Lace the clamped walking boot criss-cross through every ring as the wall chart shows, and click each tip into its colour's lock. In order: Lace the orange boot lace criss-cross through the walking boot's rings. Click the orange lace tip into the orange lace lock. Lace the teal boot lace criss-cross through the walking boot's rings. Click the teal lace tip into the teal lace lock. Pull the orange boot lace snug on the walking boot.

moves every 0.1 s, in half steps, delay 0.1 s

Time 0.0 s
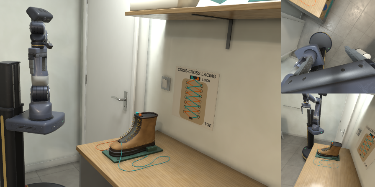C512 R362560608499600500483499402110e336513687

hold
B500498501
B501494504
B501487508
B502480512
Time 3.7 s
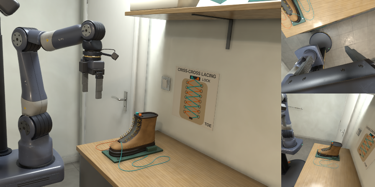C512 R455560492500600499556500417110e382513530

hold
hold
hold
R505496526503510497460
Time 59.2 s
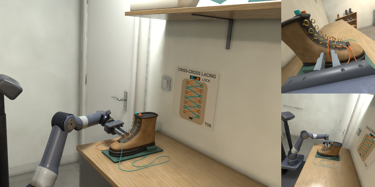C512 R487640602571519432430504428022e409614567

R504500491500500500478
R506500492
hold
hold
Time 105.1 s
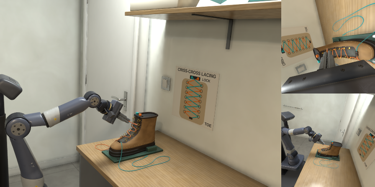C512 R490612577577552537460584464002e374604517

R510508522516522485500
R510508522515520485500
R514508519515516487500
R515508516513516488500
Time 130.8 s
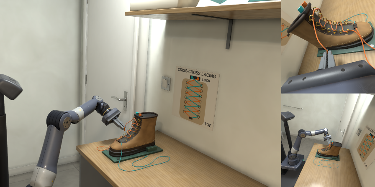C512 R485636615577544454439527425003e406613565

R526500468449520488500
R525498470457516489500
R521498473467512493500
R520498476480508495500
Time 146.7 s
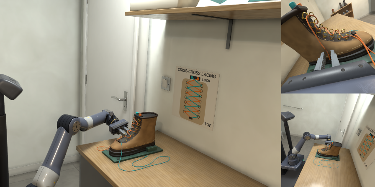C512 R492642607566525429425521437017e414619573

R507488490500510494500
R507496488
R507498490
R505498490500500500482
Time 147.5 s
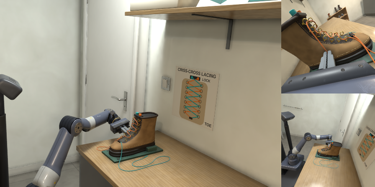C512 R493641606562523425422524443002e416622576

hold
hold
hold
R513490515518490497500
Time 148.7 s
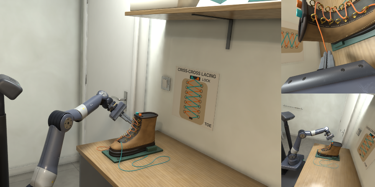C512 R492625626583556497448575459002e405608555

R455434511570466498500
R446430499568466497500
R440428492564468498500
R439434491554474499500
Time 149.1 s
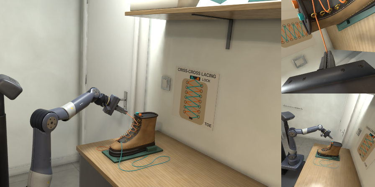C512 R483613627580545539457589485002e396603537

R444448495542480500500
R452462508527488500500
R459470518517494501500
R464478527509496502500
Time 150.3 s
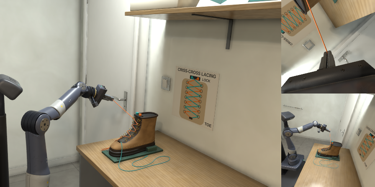C512 R462597637574533559453588510002e390602528

R464484533
R464484533502498501500
R464482533503498503500
R464484533503498503500
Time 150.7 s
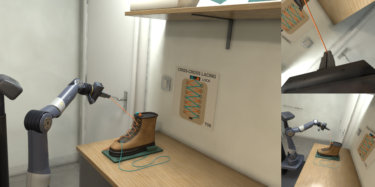C512 R457594642574533559452587512002e391602531

R464484533503498503500
R467486530
R470488527504496501500
hold
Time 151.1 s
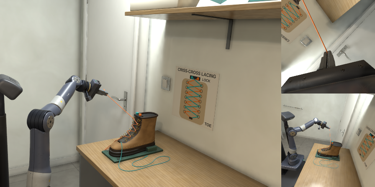C512 R453592647574534558450585514002e392603536

hold
R490498507500498500500
hold
R493498506
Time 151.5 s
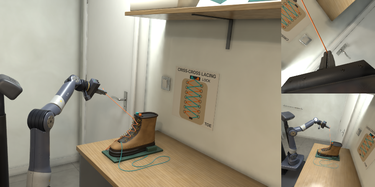C512 R451591648573533559449585515002e392603537

hold
hold
R498498501
R498488501e501490502
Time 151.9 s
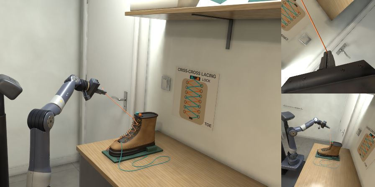C512 R450591649573533560449585515002e392603537

R499476502e501476502
R497462503e501464504
R495452504e502460506
R495448504e500460506
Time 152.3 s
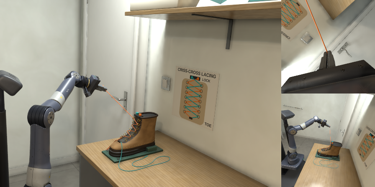C512 R451585648573533560449585515002e392598537

R493450506e500460506
R493454504e501460504
R491456505e501460502
R491456505e500460500
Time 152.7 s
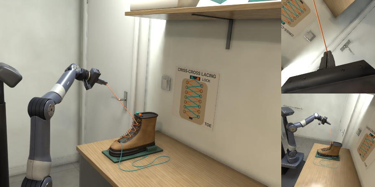C512 R451575648573534559449585515002e392589538

R493456504e500458500
R492454502e500458500
R492452502e501460502
R493452504e501460502
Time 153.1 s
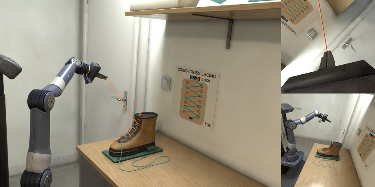C512 R451565648573534559449585515002e392578538

R491454505e500458500
R492462502e499458496
R492476502e498470494
hold
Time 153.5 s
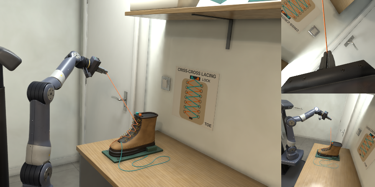C512 R451558649573534560449585515002e392570537

hold
hold
hold
hold
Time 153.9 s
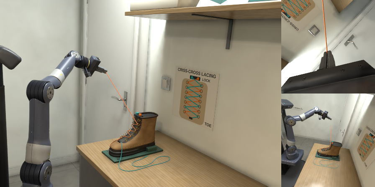C512 R450558649573533560449585515002e392570537

hold
R493502506498500499500
R488510510
R484516515496498499500
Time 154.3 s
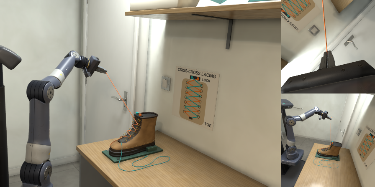C512 R449559650573534560449585514002e392570538

R480520518496496499500
R478522519495498497500
R478520519493498498500
R479520521
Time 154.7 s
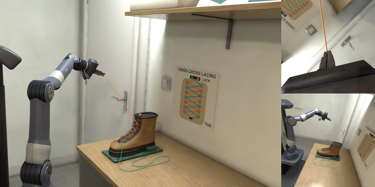C512 R446564653572535559450586510002e392570539

R477520521496496499500
R476520519495496497500
R476518519495496497500
R475518522496496499500
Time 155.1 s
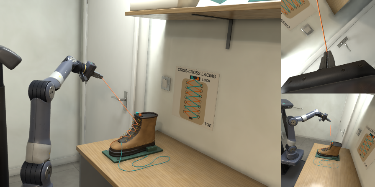C512 R442569658571537559450586506002e391570542

R477520521494498500500
R477522521493498498500
R477522521495496497500
R475520522496496499500
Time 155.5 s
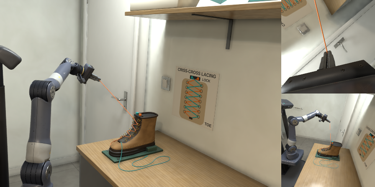C512 R438575662571540559450587501002e391571546

R475520522496496499500
R473518522496496499500
R475518522496496499500
R474512524498496499500
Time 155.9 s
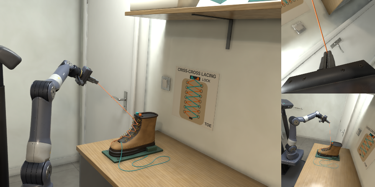C512 R435579665570542558450587498002e390572549

R470506525498496499500
R468500526
R468496528
R468490528499498498500
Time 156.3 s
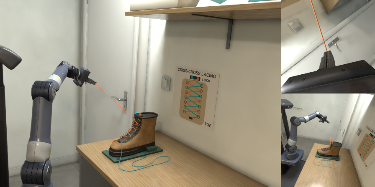C512 R431581670570543558450587496002e390573553

R467486528
R463484531
R461484532
R461484532
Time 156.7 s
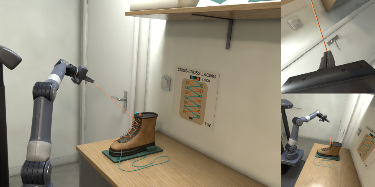C512 R426578675570543556451587496002e388576561

R461484532
R461486532
R461484530
R463484529
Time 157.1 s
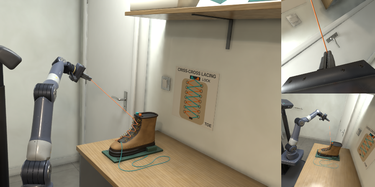C512 R422576679570543556450587496002e386578566

R466488526
R474492518
hold
R489498505502496499500
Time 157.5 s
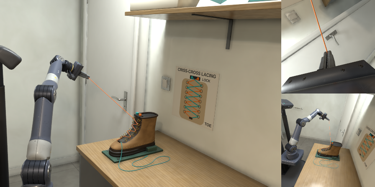C512 R418574683570543557451587496002e385581572

hold
R494498502
hold
hold
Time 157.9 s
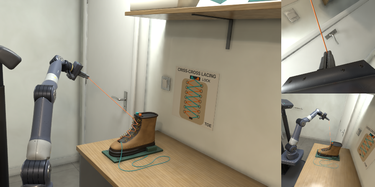C512 R417574683569542558451587496002e384581572

R505516482492490500500
R516534462482482503500
R531548435474474503500
R537566421466464506500
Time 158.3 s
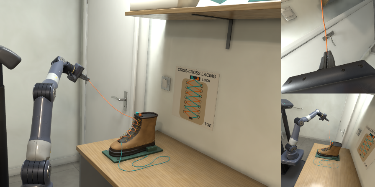C512 R419579678563548561451585483002e386578565

R541572411462460507500
R542576413460460507500
R540574416460462507500
R538572416460462507500
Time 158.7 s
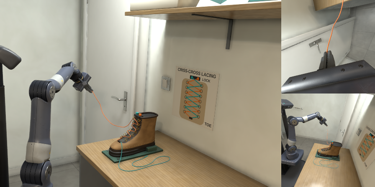C512 R428595660543568560457573447002e391571544

R539574412460460507500
R540574414462460505500
R540576416462460505500
R542578421462462507500
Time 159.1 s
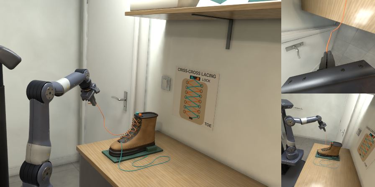C512 R436612641523585547475552418002e393569536

R544582427462464507500
R545586431464464504500
R544592437466466504500
R544592444468468505500
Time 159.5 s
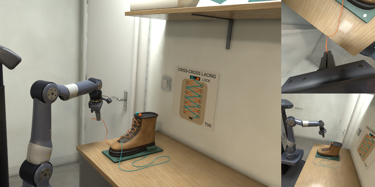C512 R447633624507597523500523403002e398570539

R541590449470470504500
R535582457474474503500
R526570468480480502500
R520560476486486502500
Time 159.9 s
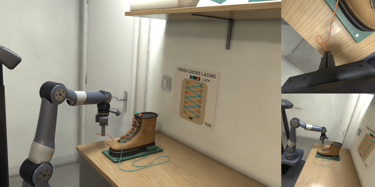C512 R454650615501600506518505402002e404572545

R512546484492492500500
R506534492496496499500
R501524498
R500516500500500500521
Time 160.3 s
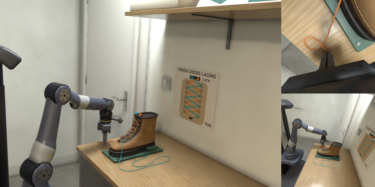C512 R456660612500600500524500403002e408574550

hold
R499500498
hold
hold
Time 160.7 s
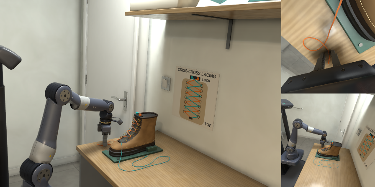C512 R456661612500600500524500403023e408574550

hold
hold
R495492497
R491488496
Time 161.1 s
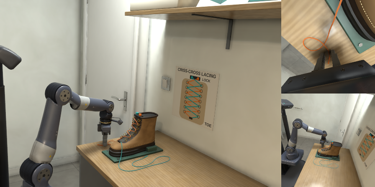C512 R456661612500600500524500403023e408574550

R493490496
hold
hold
hold
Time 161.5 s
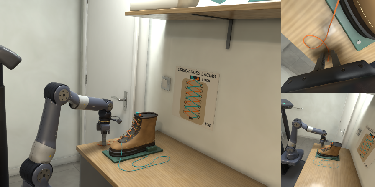C512 R455660612500600500524500403023e407573549

hold
hold
hold
hold
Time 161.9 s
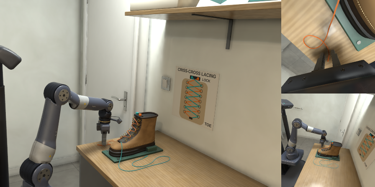C512 R455660612500600500524500403023e407573549

R495502497500512500495
R489506497500526500500
R487508498500530500500
R489508497500530500500
